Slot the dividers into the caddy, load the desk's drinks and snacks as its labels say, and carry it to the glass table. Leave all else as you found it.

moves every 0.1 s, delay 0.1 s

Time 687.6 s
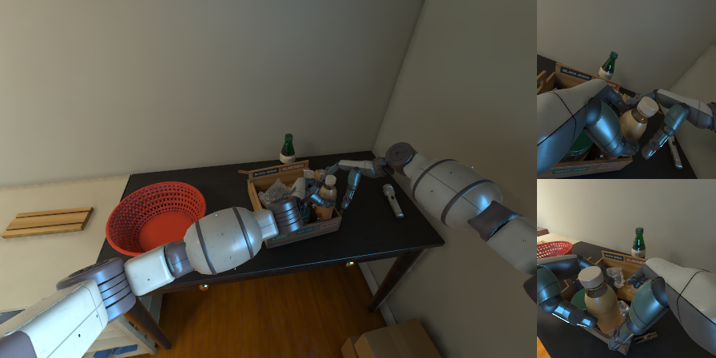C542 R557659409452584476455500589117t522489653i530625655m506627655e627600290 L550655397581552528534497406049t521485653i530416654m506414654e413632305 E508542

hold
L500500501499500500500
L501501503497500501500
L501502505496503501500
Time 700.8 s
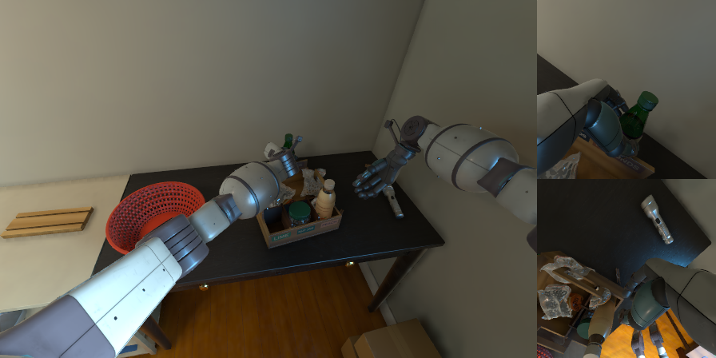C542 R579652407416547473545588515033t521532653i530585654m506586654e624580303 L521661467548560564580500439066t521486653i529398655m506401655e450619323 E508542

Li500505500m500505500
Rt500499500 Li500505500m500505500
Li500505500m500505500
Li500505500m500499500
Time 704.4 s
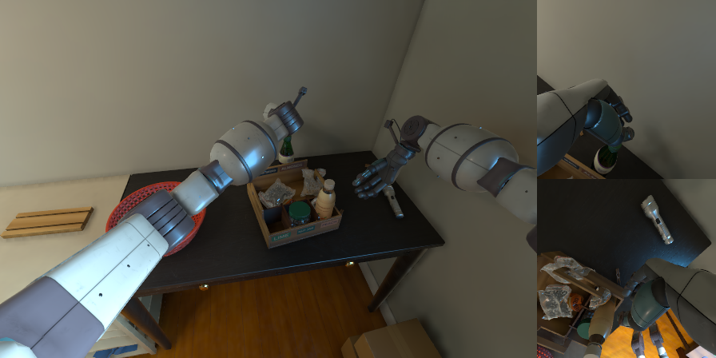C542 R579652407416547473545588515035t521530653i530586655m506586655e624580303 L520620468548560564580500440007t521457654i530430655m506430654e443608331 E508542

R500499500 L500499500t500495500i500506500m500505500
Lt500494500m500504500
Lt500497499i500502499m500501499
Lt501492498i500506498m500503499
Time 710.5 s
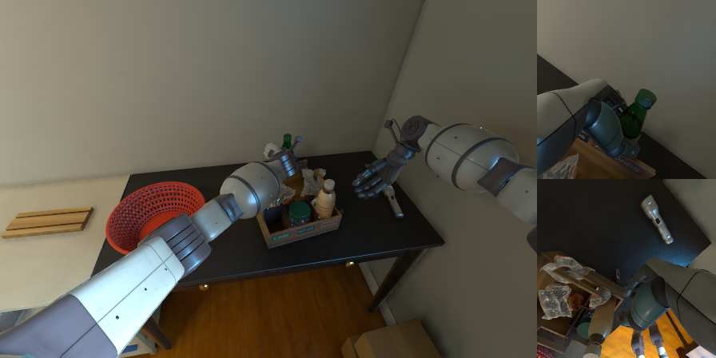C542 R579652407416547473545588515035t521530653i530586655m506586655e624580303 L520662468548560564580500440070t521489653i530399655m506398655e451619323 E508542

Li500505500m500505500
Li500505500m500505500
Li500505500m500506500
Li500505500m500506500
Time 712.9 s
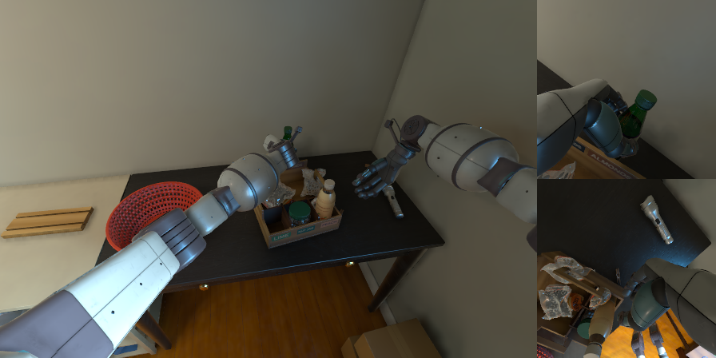C542 R579652407416547473545588515035t521530653i530586655m506586655e624580303 L520654469548560564580500440054t521485653i531411654m506410654e449616325 E508542

R500500500
Lt504474497
L499499499
hold
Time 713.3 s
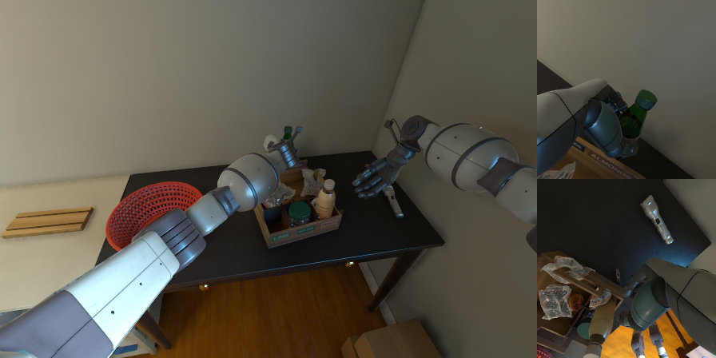C542 R579652407416547473545588515035t521530653i530586655m506586655e624580303 L520653469548560564580500440054t521485653i531411654m506410654e448616325 E508542

L499489499
L500471500
L499456500e490490507
L499452500e489487508
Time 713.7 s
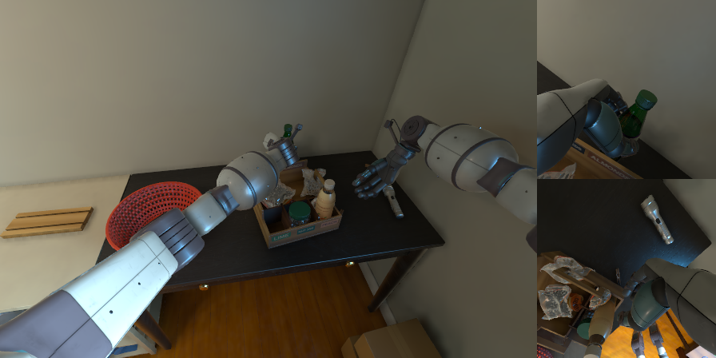C542 R579652407416547473545588515035t521530653i530586655m506586655e624580303 L520646469548560564580500440054t521485653i531411654m506410654e446615326 E508542

L498454499e490487508
L500453499500500499500e492488508
L498457492500501499500e485493504
L495466477500503500500e474503497
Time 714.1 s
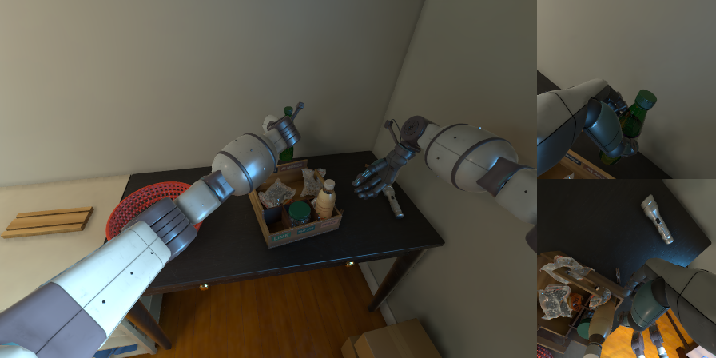C542 R579652407416547473545588515035t521530653i530586655m506586655e624580303 L520627469549559564580500440054t521485653i531411654m506410654e442610329 E508542

L491478462500504500500e464513488
L489488452501505499500e459518481
L489496447500506499500e458520477
L489500445500507500500e459519476
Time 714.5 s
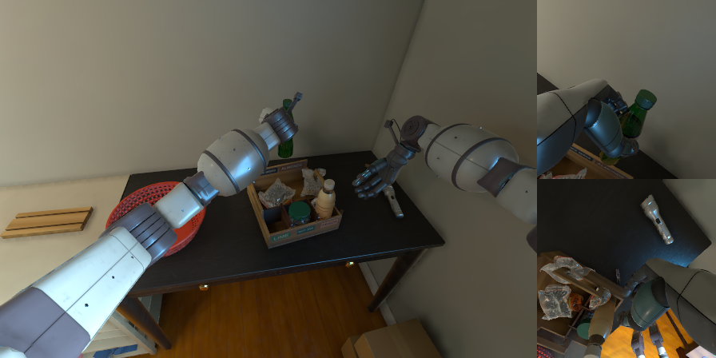C542 R579652407416547473545588515035t521530653i530586655m506586655e624580303 L516619453552559562576500435054t521485653i531411654m506410654e426617322 E508542

L490501445500506500500e460517476
L490500446500506500500e462513476
L491500446500506500500e463511476
L490500446500506500500e464509476
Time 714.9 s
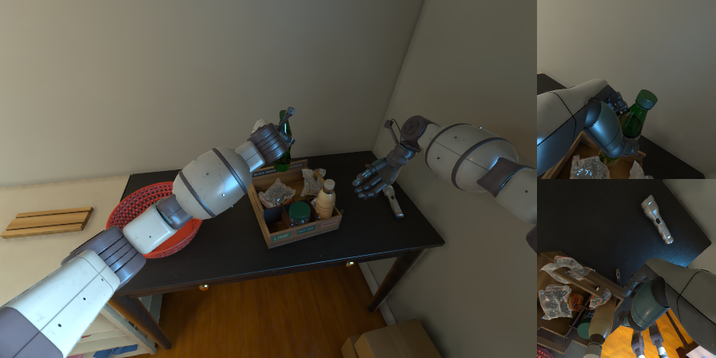C542 R579652407416547473545588515035t521530653i530586655m506586655e624580303 L512620427557559557570501429054t521485653i531411654m506410654e411623312 E508542

L490501445499506500500t504474496i499516496e465508475
L490500446499506500500e465506475
L491502448499506499500e468504475
L492507452499505500500e471505475
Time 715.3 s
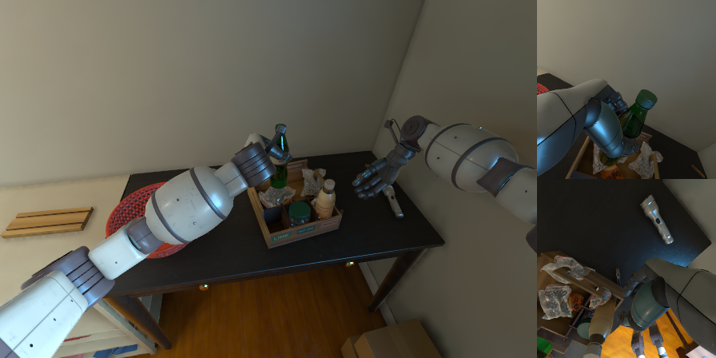C542 R579652407416547473545588515035t521530653i530586655m506586655e624580303 L508620408561559553565500424054t522485653i530411654m506410654e397625302 E508542

L494512460500504500500e477506477
L497518469500503500500e484507479
L499523477e489509481
L500523482e493509483
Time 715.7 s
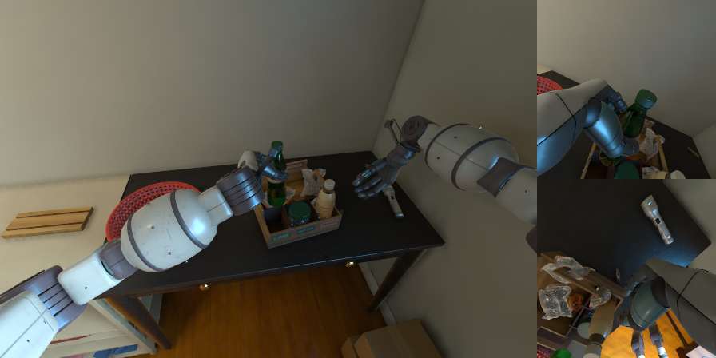C542 R579652407416547473545588515035t521530653i530586655m506586655e624580303 L506626392563559549561500421054t522485653i530411654m506410654e390629294 E508542

L500518487e496507487
L500509493e498503494
hold
hold
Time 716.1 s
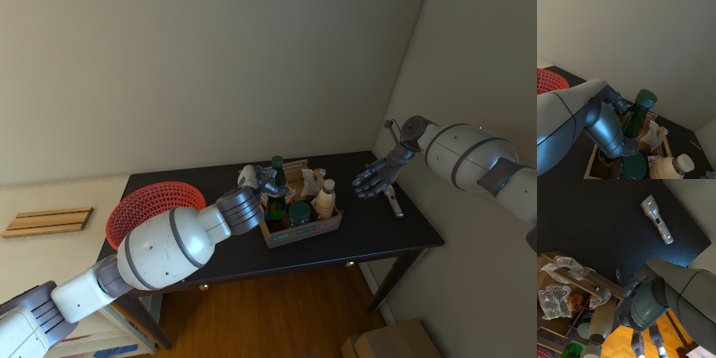C542 R579652407416547473545588515035t521530653i530586655m506586655e624580303 L506632388564559549561500421054t522485653i530411654m506410654e389630290 E508542

hold
hold
L501505499
L502512499501500500500
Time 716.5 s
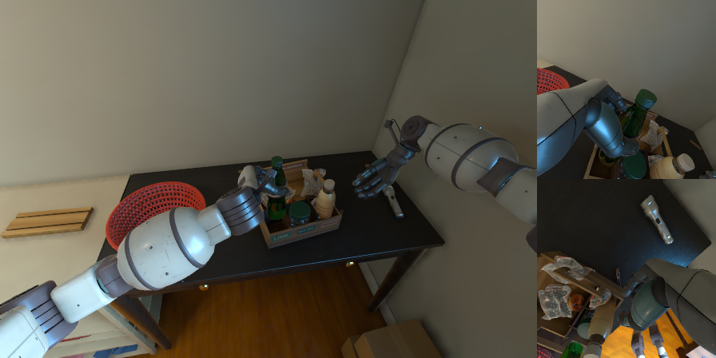C542 R579652407416547473545588515035t521530653i530586655m506586655e624580303 L506632388564559549561500421054t522485653i530411654m506410654e389631290 E508542

L502519499
L501522499e501506492
L500525499e500505492
L500525500t502474496m500509498e500506492
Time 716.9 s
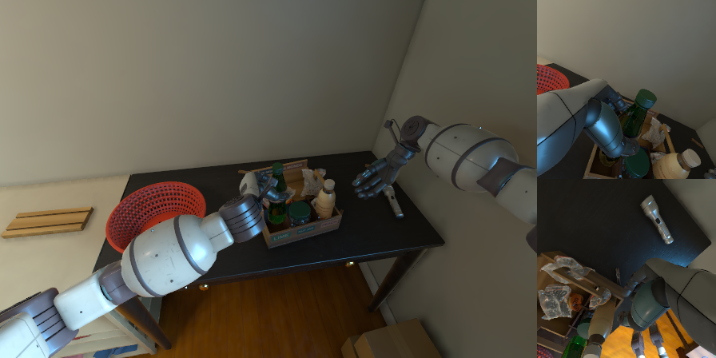C542 R579652407416547473545588515035t521530653i530586655m506586655e624580303 L507641388564559550561501421054t522485653i530411654m506410654e390633287 E508542

L500526500e501507491
L500526499e502507491
L499524499e502506491
L499522499e502505493
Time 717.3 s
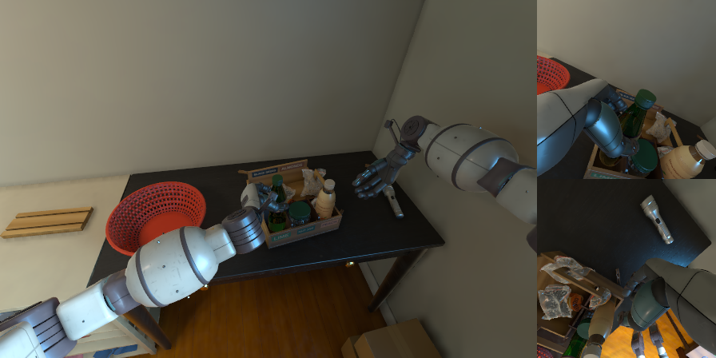C542 R579652407416547473545588515035t521530653i530586655m506586655e624580303 L507651388564559550561501421054t522485653i530411654m505410655e390636283 E508542

L499518499e502504495
L500511500e501503497
L500507500e501502498
L500507499e501502498
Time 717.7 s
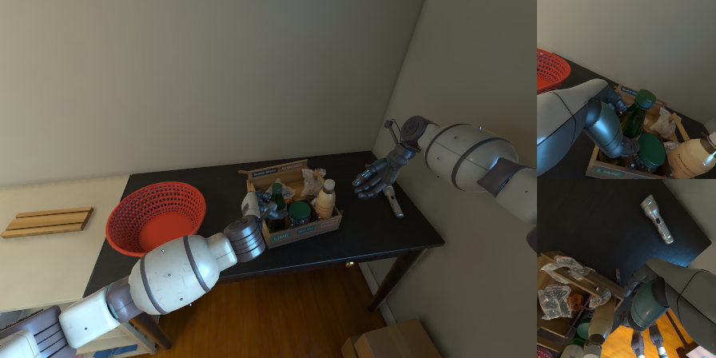C542 R579652407416547473545588515035t521530653i530586655m506586655e624580303 L507658388564559550561501421054t522485653i530411654m505410655e391638281 E508542

L499505499e501501498
Le500500499
hold
hold
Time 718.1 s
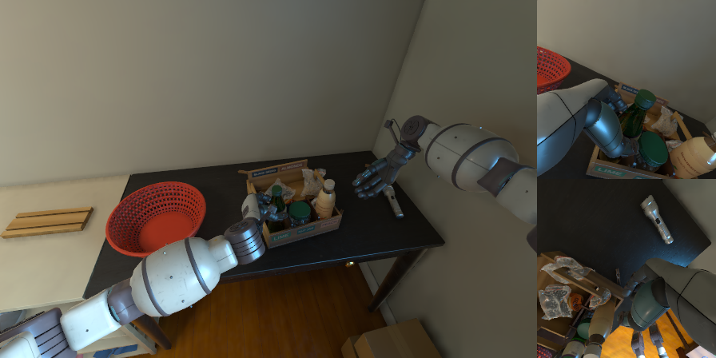C542 R579652407416547473545588515035t521530653i530586655m506586655e624580303 L507660388564559550561501421054t522485653i530411654m505410655e391638281 E508542

hold
hold
L500499500t501487499i500508499m500505499
Lt499500500i500501500m500501500
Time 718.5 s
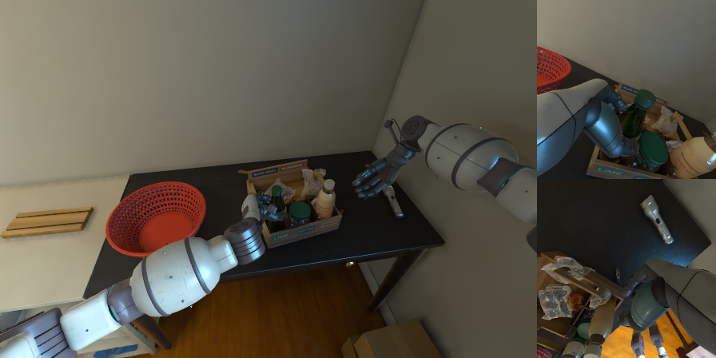C542 R579652407416547473545588515035t521530653i530586655m506586655e624580303 L507660388564559550561501421054t522485653i530411654m505410655e391638281 E508542

Lt500501500i500499500m500499500
hold
Lt501499500i500499500m500499500
Lt501500500i500499500
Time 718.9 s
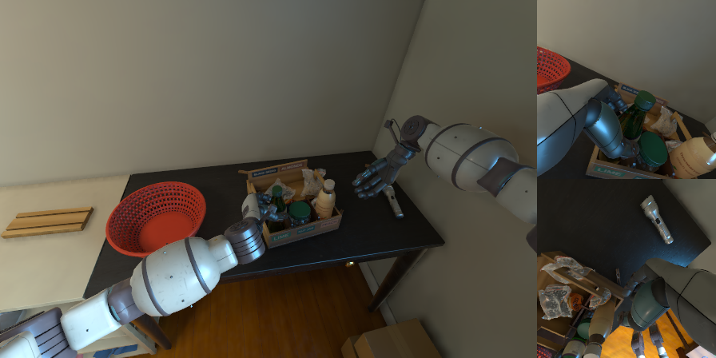C542 R579652407416547473545588515035t521530653i530586655m506586655e624580303 L507660388564559550561501421059t521488653i530409654m505408655e391638281 E508542

Lt501503500i500495500m500495500
Lt500505500i500487500m501488499
Lt500508500i500485500m501485499
Lt499505500m500490499
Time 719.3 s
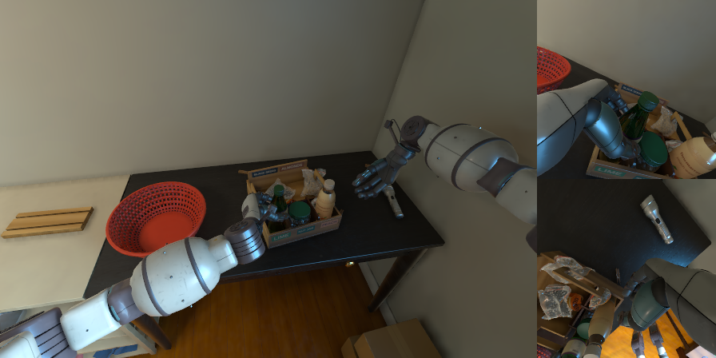C542 R579652407416547473545588515035t521530653i530586655m506586655e624580303 L507660388564559550561501421072t522492653i530400655m506399655e391638281 E508542

Lt500501500i500496500m500496500
Lt500498500
Lt500496500
Lm500501500
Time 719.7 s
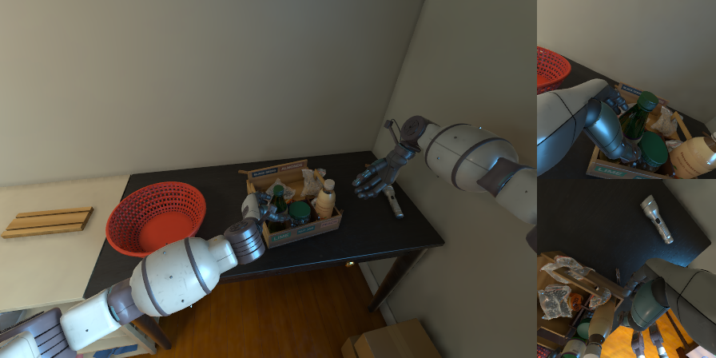C542 R579652407416547473545588515035t521530653i530586655m506586655e624580303 L507660388564559550561501421081t522494653i530393655m506392654e391638281 E508542

hold
hold
hold
hold
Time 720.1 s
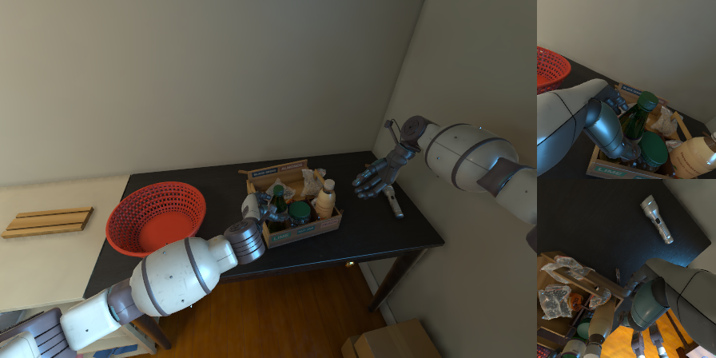C542 R579652407416547473545588515035t521530653i530586655m506586655e624580303 L507660388564559550561501421079t522492653i530393655m506393654e391638281 E508542

L496496497
L489489491
L482482486
L479478483498499499500e476487493
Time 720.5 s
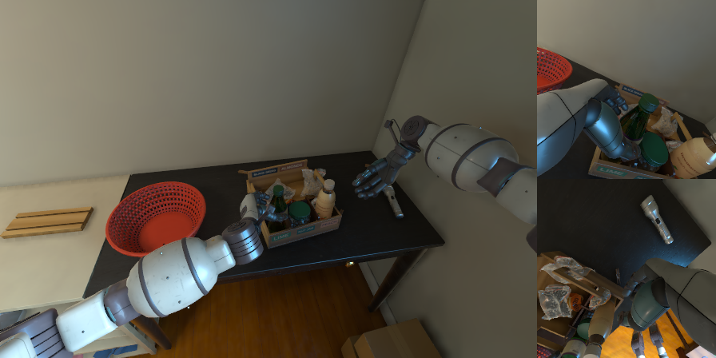C542 R579652407416547473545588515035t521530653i530586655m506586655e624580303 L504658385564559550561500421078t522492653i530393655m506393654e386636278 E508542

L476475482494497497500e475484495
L475474482491496494500e476483496
L478479485488494492500e480486497
L483488490485493491500e488491500
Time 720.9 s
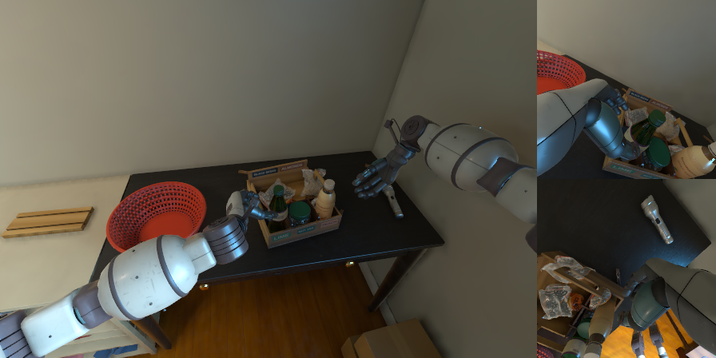C542 R579652407416547473545588515035t521530653i530586655m506586655e624580303 L494648378565559548565490424078t522492653i530393655m506393654e377630277 E508542

L489494495487495492500
L495498498
L499500500498499499500
hold
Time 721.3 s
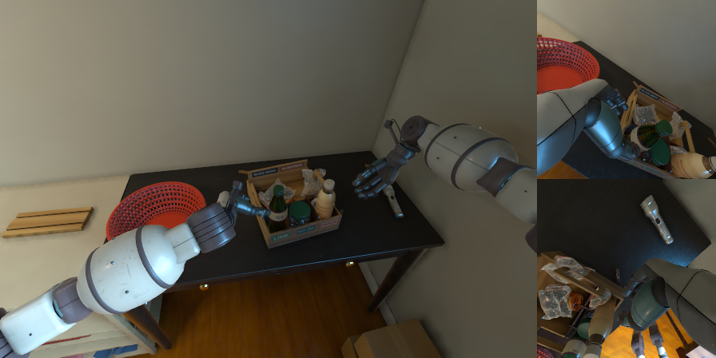C542 R579652407416547473545588515035t521530653i530586655m506586655e624580303 L490646376567560543567474431078t522492653i530393655m506393654e375629277 E508542

hold
L496501499494497496500t500496500i500503500m500503500
L492501498488494492500t500493500i500507500m500507500
L490502498485493491500t500490500i500510500m500510500
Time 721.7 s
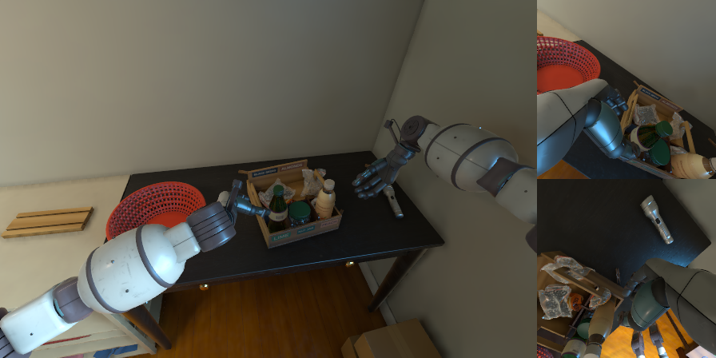C542 R579652407416547473545588515035t521530653i530586655m506586655e623580303 L489646376568560542569468435075t522490653i530395655m506395654e376629277 E508542

L491502499484493491500t500489500i500511500m500511500
L491503499484493490500t500489500i500511500m500511500
L492503499485493490500t500490500i500511500m500511500e499499502
L492505499485493491500t499492500i500505500m500505500e499499502
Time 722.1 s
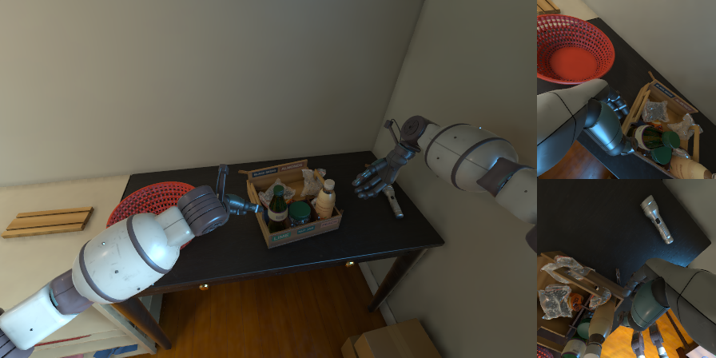C542 R579652407416547473545588515035t521530653i530586655m506586655e624580303 L486647375573558536568445452048t522477653i530409655m506408655e376629277 E508542

L492505500485493491500t499498500i500504500m500504500e501500502
L492504500484493490500t500497500e502501501
L492505499484493490500t500496499i500505499m500503499e502502500
L492505500485493491500t500499500i499500500m500501500e502502500
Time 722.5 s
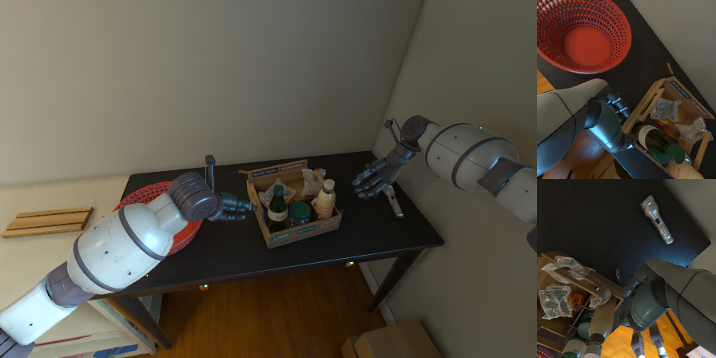C542 R579652407416547473545588515035t521530653i530586655m506586655e624580303 L483648374577555532563427473037t521472653i530414655m506414655e376630277 E508542

L492505500485493491500t500499500i500499500m500499500
L492505500485493491500t500501500
L492506499484493490500m500499500
L492505500484493490500
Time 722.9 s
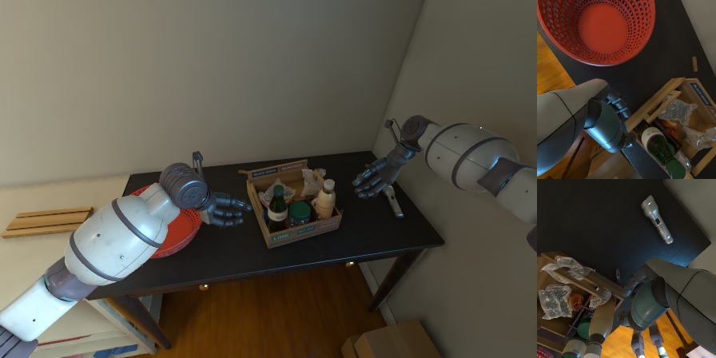C542 R579652407416547473545588515035t521530653i530586655m506586655e624580303 L480650374581551528554416496036t521470653i530414655m506414654e377631276 E508542

L493505500486493491500
L496503500491496494500
L498502499
hold
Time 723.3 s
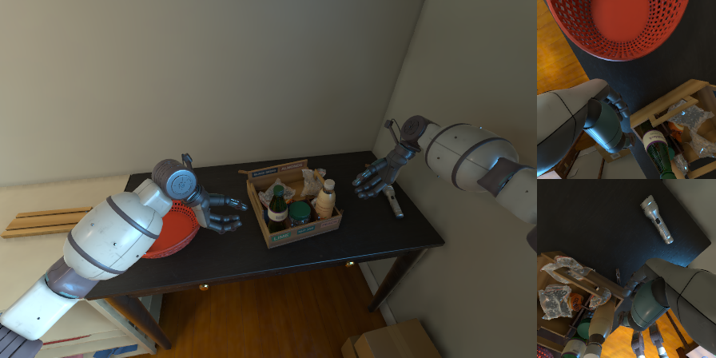C542 R579652407416547473545588515035t521530653i530586655m506586655e624580303 L478652374584547527544411514036t521471653i530414655m506414654e379632275 E508542

hold
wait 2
L500500501
hold
hold
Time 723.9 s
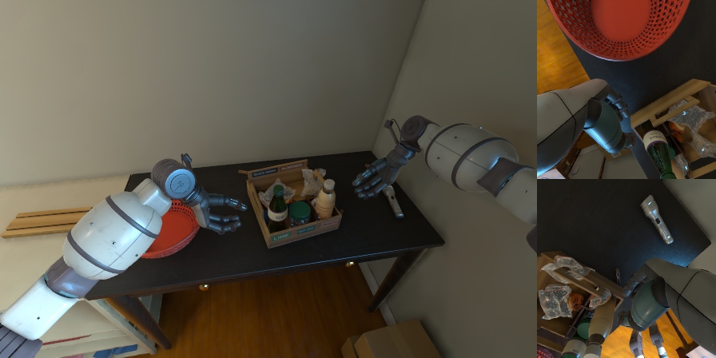C542 R579652407416547473545588515035t521530653i530586655m506586655e624580303 L478652374584547526545412514036t521471653i530414655m506414654e379632276 E508542

L500501500
hold
hold
B504501500
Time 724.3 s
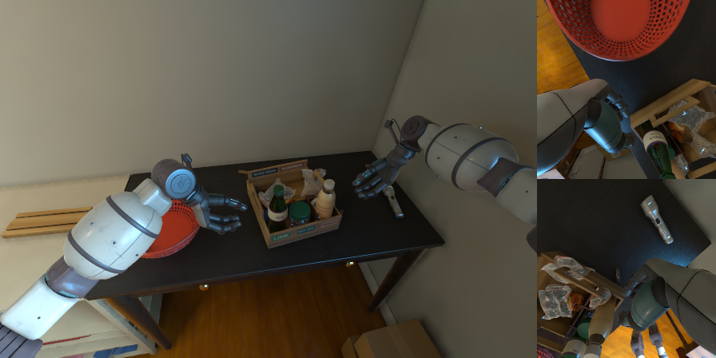C542 R579652407416547473545588515035t521530653i530586655m506586655e624580303 L478652374584547526545412514036t521471653i530414655m506414654e379632276 E508542

B516505500
B532510499
B544514499
B548516499
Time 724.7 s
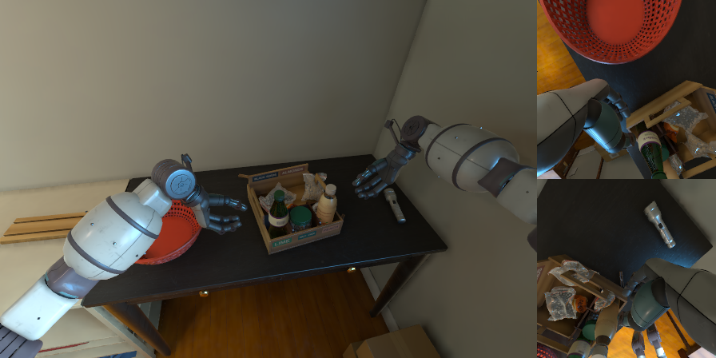C542 R579651408416547473545588515035t521530653i530586655m506586655e624580305 L477651375584547527545412514036t521471653i530414655m506414654e378632277 E508542

B544515499
B531510499
B514504499
hold
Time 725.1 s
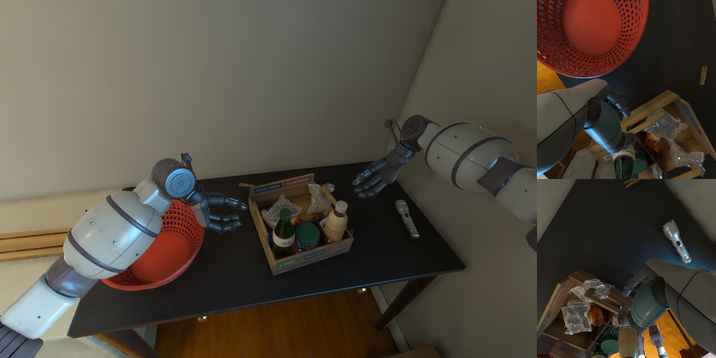C543 R579653406416547472545588514035t521530653i530586655m506586655e624580301 L478653373585547526544412515036t521471653i530414655m506414654e379632273 E508542

hold
hold
hold
hold
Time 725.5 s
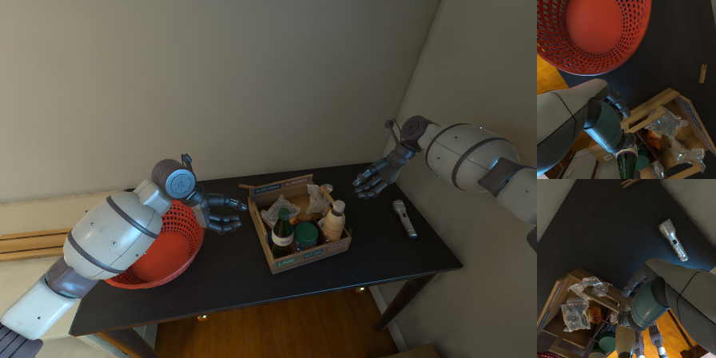C542 R579652407416547473545588515035t521530653i530586655m506586655e624580303 L478652374584547527545412514036t521471653i530414655m506414654e379632276 E508542

hold
hold
hold
hold
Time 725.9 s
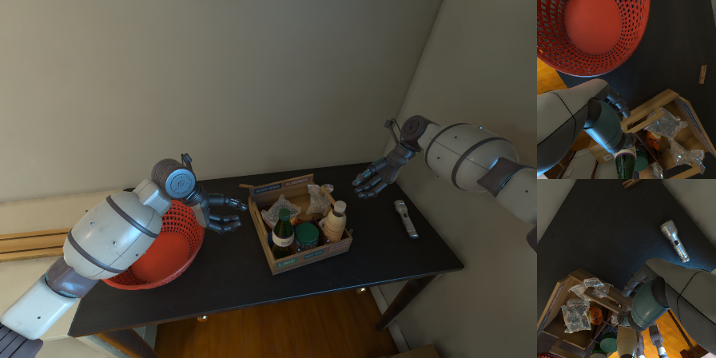C542 R579652407416547473545588515035t521530653i530586655m506586655e624580303 L478652374584547526545412514036t521471653i530414655m506414654e378632276 E508542

hold
R493511500 L505511501
R486519499500499500500 L510521501500499500500
R481524497 L514525500
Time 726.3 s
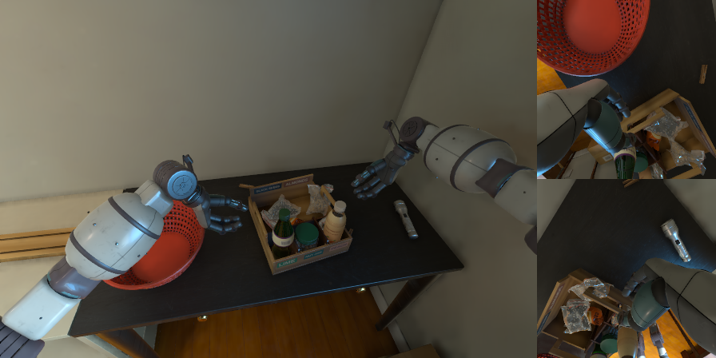C542 R576656407416547472545588515035t521530653i530586655m506586655e622582303 L479656374584547527545412515036t521471653i530414655m506414654e380634275 E508542

R481519497500499500500 L515519503
R482514496 L515514504
R484511495 L515511504
R490507496 L510505503
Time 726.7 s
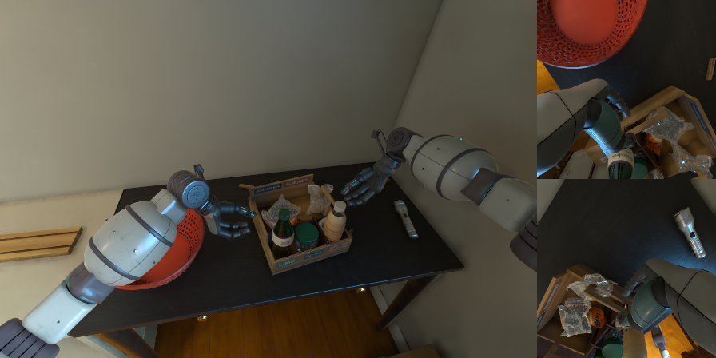C542 R569662405416547471544588515035t521530653i530586655m506586655e620586303 L486663375584547527544412514036t521471653i530414655m506414654e386637276 E508542

hold
L500500500
hold
hold
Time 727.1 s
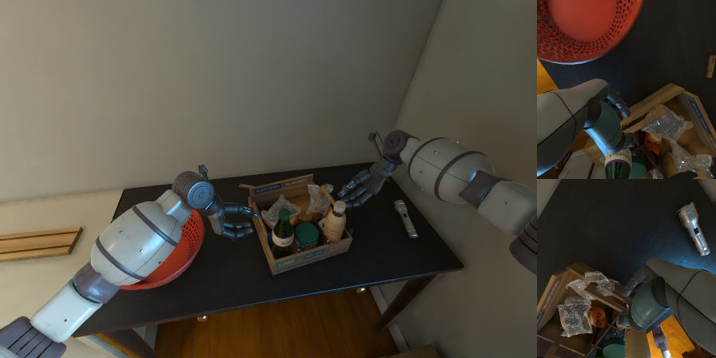C542 R568663405416547472544588515035t521530653i530586655m506586655e620586303 L487663376584547527544412514036t521471653i530414655m506414654e386638276 E508542

hold
R494503500 L506503503
R488506498 L511506506
R486508496 L513508505
R489507495 L512507502
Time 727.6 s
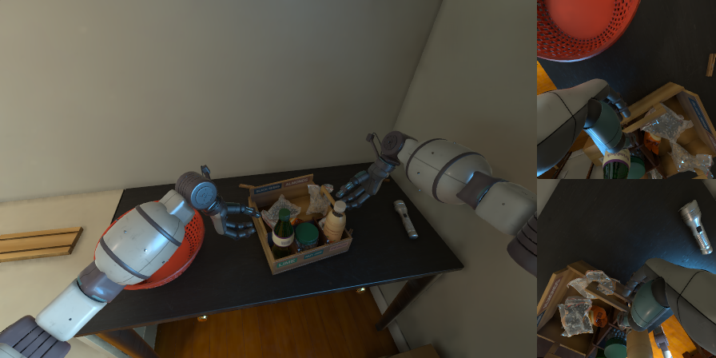C542 R565665404416547471544588515035t521530653i530586655m506586655e620588303 L489665377584547527544412514036t521471653i530414655m506414654e390639278 E508542

R491505493 L512506500
R491506492 L512505499
R492506492e504500497 L511505499
R492506493 L511505500
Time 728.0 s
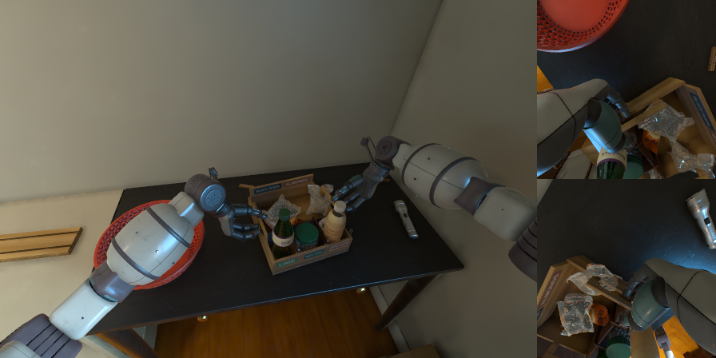C542 R561667402416547472544588516035t521530653i530586655m506586655e621589301 L494667377584547527544412514036t521471653i530414655m506414654e393641278 E508542

R495503496 L507503500
hold
R498501499499500500500
Rm500502501 L501501500m500498501
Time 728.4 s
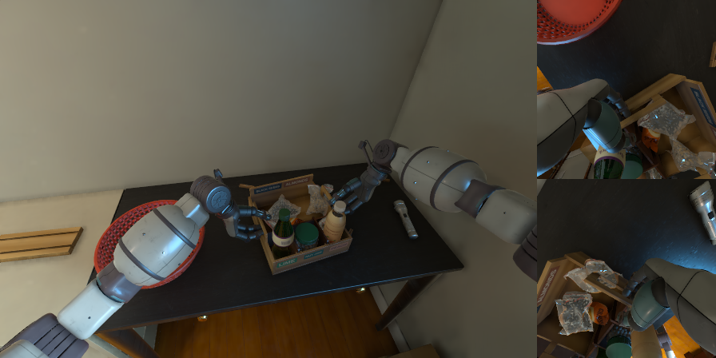C542 R560668400416547472545588516035t521530653i530586655m506584654e622589301 L496668377584547527545412514035t521471653i530414655m506415653e394641279 E508542

Rm500503501
Lm500497502
hold
Rm499503501
Rm499504501 Lm499496502
hold
Lm499495502
hold
Rm500504502 Lm500495502
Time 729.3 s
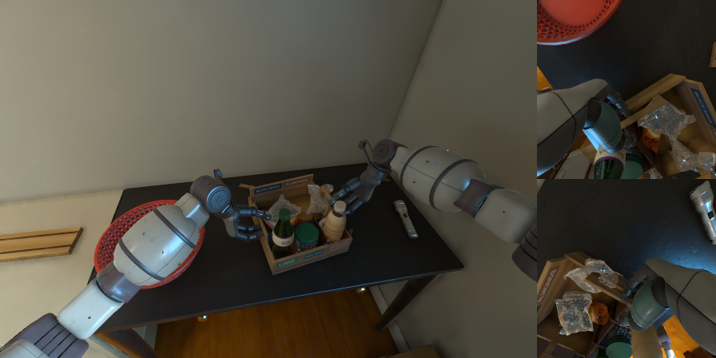C542 R559668400417547472545588515035t521530653i530586655m506585654e622589301 L496668377584547527545412514035t521471653i530414655m505415654e395641279 E508542

Lm500494502
Rt500504500i500497500m500499501 Lt500497500i500503500m500501501
Rt500505500i500495500m500496501 Lt500496500i500505500m500504500
Rt500505500i500495500 Lt500496500
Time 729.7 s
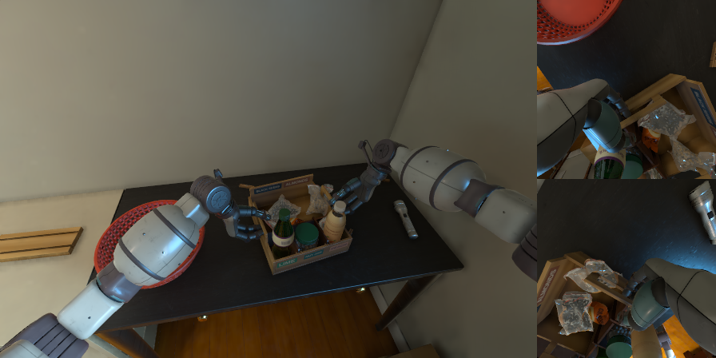C542 R560668400417547471545588515030t521533653i530583655m506583654e622589301 L496668377584547527545412514031t521468653i530417655m506417654e394641279 E508542

Rt500504500i500495500m500496500 Lt500496500i500505500m500504500
Rt500504500i500495500m500495500 Li500505500m500504501
Rt500504500i500495500m500495500 Lt500497500i500505500
Rt500504500i500495500m500495500 Lt500497500i500505500m500504500
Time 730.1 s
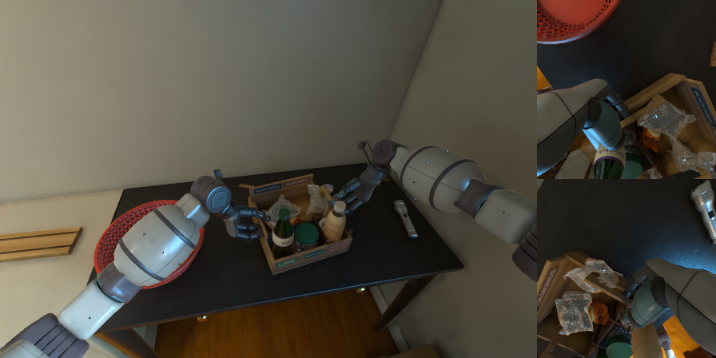C542 R559668400417547471545588515019t521538653i530577655m506578654e622589301 L497668377584547527545412514021t522465653i530423655m506422655e395641279 E508542

Rt500504500i500497500m499500500 Lt500496500i500505500m500501500
Rt500504500i500500499m500501500 Lt500496500i500499500
Rt500504500 Lt500496500i500499499m500499500
Rt500504500 Lt500496500
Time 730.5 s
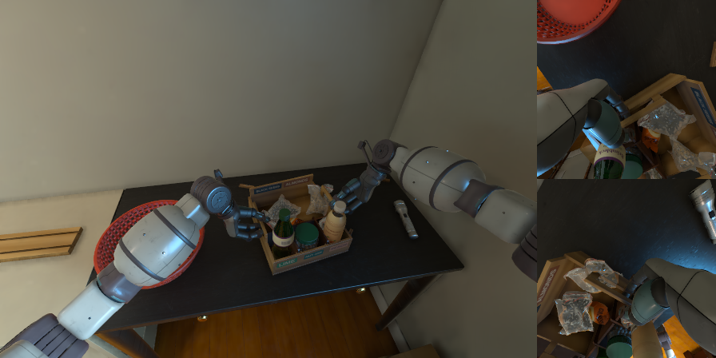C542 R559668400416547471544588515014t522543653i530577654m506578655e621589301 L497668377584547527544412514016t522460653i530423655m506423655e395641279 E508542

Rt500504500i500501500 Lt500496500
Rt500504500 Lt500496500i500499500
Rt500504500 Lt499497500
Rt500506498i500496499m500498499 Lt499497500
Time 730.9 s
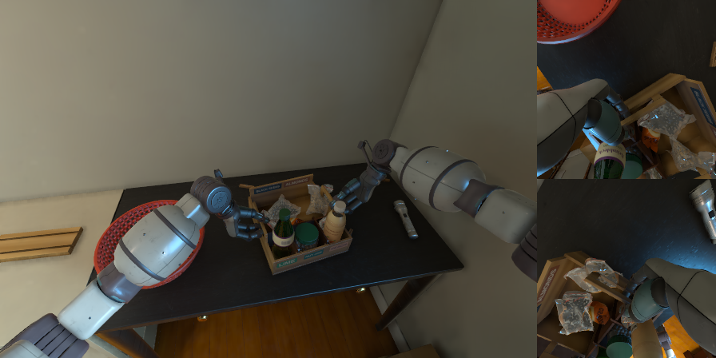C542 R559668400416547471544588515011t522546654i530578654m506578655e621589301 L497668377584547527544412514013t521455653i530422654m506422655e395641279 E508542

Rt502518493i500488496m500493497 Lt500497500
Rt504530486i499480492m500488495 Lt501495498i500504499m500503499
Rt504532485i499479492m500488495 Lt502482493i499512496m500507497
Lt504470487i499520493m501511496
Rt504529486m501489496 Lt504468485i499520492m501511495
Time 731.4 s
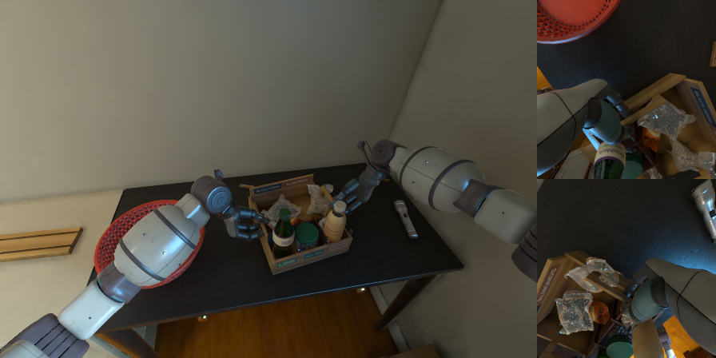C542 R559668400417547471545588515005t521550652i529575653m505576653e622589301 L497668377584547527544412514008t522453652i530424654m506424654e395641279 E508542

hold
Lt504470487m500511496
hold
hold
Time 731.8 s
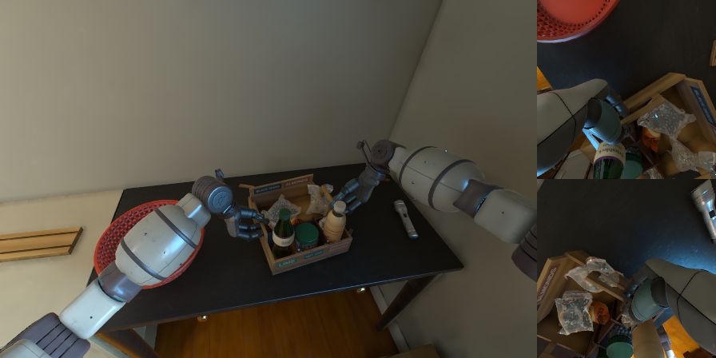C542 R558668400417548471545588515004t522550652i529574653m506575653e621589301 L497669377584547527545412514006t522451652i529425653m506425654e395641279 E508542

hold
hold
hold
hold
